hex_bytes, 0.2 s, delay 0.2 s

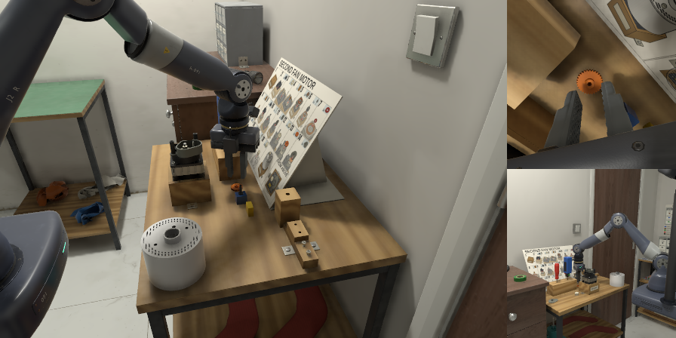R -47 419 714, 1 100 1, 97 0 -25, 24. Base. Camera 468, -1 50 87, 100 1 0

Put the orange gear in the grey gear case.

8017F689D800800800C8F800800800
